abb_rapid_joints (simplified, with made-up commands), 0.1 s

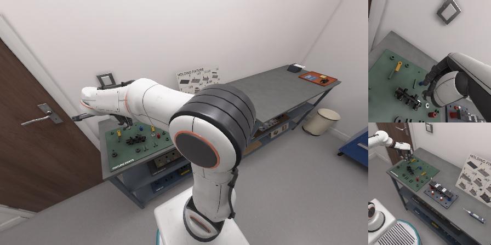R joints -28 1 109 -56 58 44, 587 166 165, 0 -15 -99, 98 -22 3, 7, tips 21 50 177, 34 82 179, 9 73 178, -14 57 94, -30 55 85. Torso joints 438. Base. Head -28 45. Camera 13 118 657, 63 -34 -70, -47 -88 0
MoveAbsJ [-28.3,1.4,109.1,-55.8,58.3,43.7], v10, fine, tool0;
g_MoveTo 6.9;
Set_thumb [21.5,49.8,176.8];
Set_index [33.7,82.5,178.8];
Set_middle [9.0,73.5,178.2];
Set_ring [-13.9,57.0,93.8];
Set_little [-30.0,55.4,84.9];
Set_torso [437.8];
Set_base [0.0,0.0,0.0];
Set_head [-28.3,44.6];

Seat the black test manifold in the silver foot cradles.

MoveAbsJ [-28.3,1.2,109.7,-56.1,57.7,44.6], v30, fine, tool0;
g_MoveTo 2.1;
Set_thumb [21.5,51.3,176.8];
Set_index [33.7,80.4,178.2];
Set_middle [9.1,78.9,178.2];
Set_ring [-14.0,57.0,93.9];
Set_little [-30.4,55.6,84.9];
Set_base [0.1,0.2,0.0];
Set_head [-28.2,44.6];
